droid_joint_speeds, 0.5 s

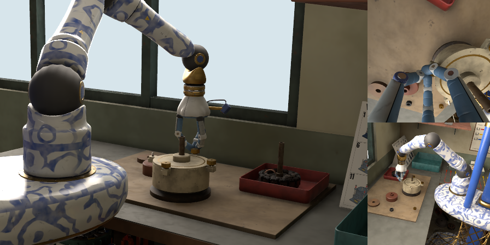R joints -51 47 -50 99 43 55 146, 526 133 117, 0 0 -100, -95 -31 0, 3, tips 0 -8 144, 10 -13 139, -5 1 142. Torso joints 558. Base. Camera -407 -1039 473, 60 78 -19, 80 -60 3

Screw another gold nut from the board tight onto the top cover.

[-0.01, 0.00, 0.00, -0.04, 0.00, 0.03, 0.04, 0.80, 0.000, -0.046, 0.014, 0.050, 0.024, 0.021, -0.046, 0.025, 0.018, 0.000, 0.000, 0.000, -0.002]
